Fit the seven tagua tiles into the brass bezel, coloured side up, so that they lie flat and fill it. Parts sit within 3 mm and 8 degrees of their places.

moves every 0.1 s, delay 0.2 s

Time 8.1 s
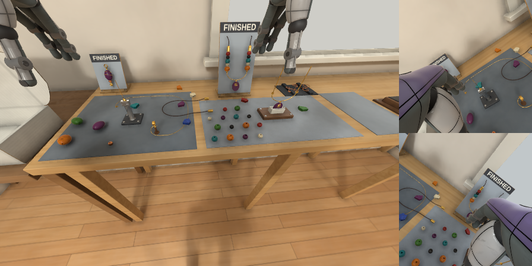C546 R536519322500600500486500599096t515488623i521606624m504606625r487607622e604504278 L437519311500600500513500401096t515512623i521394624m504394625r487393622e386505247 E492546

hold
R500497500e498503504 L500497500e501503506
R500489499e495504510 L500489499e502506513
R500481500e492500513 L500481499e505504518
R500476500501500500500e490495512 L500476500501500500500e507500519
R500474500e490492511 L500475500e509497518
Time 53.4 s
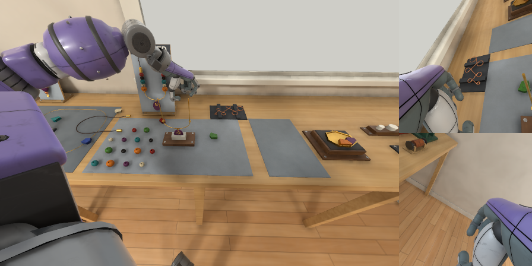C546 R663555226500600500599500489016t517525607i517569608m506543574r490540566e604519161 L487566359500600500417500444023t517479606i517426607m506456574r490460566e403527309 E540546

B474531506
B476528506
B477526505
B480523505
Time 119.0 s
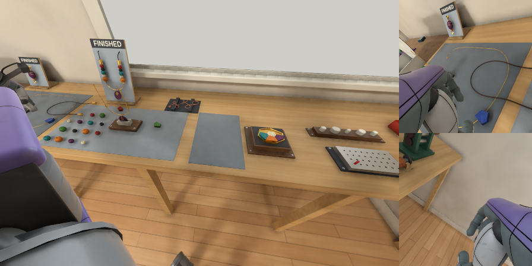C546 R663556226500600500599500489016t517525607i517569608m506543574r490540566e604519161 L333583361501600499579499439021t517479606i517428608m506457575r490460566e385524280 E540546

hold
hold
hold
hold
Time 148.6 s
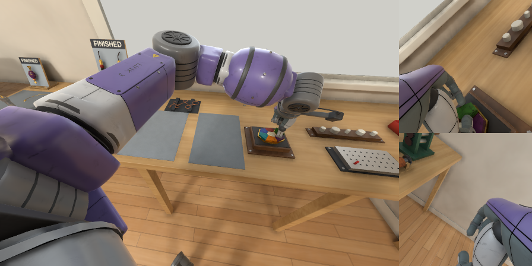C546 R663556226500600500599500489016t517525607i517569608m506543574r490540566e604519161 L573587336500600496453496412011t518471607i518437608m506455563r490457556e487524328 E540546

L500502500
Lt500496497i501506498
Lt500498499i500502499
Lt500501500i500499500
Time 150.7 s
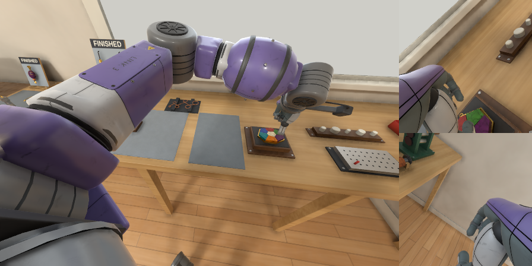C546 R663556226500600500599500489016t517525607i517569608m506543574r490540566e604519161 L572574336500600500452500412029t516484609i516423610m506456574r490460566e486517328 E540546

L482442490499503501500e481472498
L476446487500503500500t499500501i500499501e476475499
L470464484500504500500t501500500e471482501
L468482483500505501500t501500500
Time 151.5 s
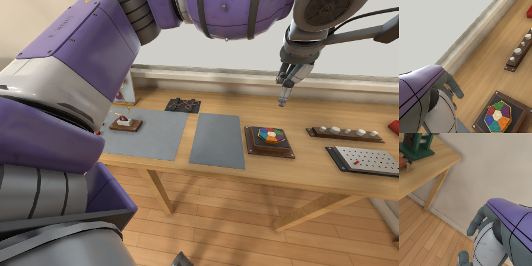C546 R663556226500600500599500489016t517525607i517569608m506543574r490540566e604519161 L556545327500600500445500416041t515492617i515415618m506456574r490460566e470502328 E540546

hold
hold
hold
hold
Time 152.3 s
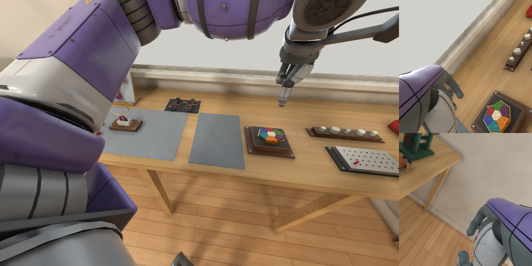C546 R663556226500600500599500489016t517525607i517569608m506543574r490540566e604519161 L556545327500600500445500416041t515492617i515415618m506456574r490460566e470502328 E540546

hold
hold
hold
hold
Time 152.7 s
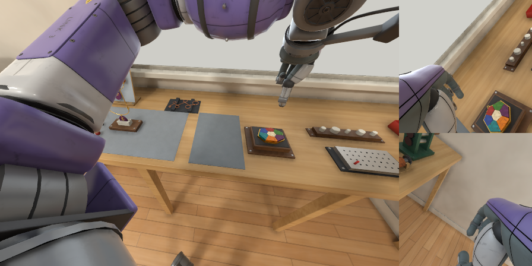C546 R663556226500600500599500489016t517525607i517569608m506543574r490540566e604519161 L556545327500600500445500416041t515492617i515415618m506456574r490460566e470502328 E540546

done
